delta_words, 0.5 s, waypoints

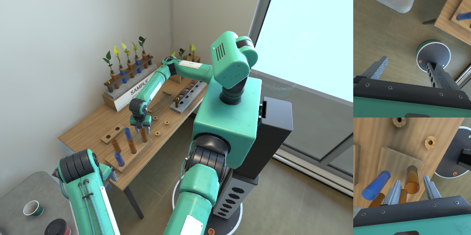R -198 872 664, -1 100 0, 100 1 -7, 52. L -240 630 211, 0 100 0, 35 0 94, 110. Base. Camera 1852, 0 75 66, 100 0 0

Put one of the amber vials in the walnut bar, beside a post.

R down 2 tipaway 0 close 52 L right 0 tipaway 0 B500500500
